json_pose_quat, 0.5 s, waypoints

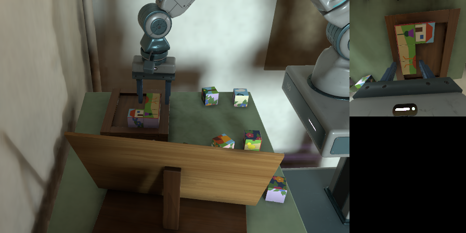R 597 42 57, 1 0 -100, 100 -8 1, 62. Camera 615 897 612, -7 -81 -58, -100 7 3
{"arm": {"position": [0.597, 0.042, 0.057], "rotation": [0.005, 0.736, 0.677, 0.006], "gripper": 0.062}}

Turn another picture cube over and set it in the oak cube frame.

{"arm": {"position": [0.602, 0.050, 0.073], "rotation": [0.004, 0.726, 0.688, 0.006]}}
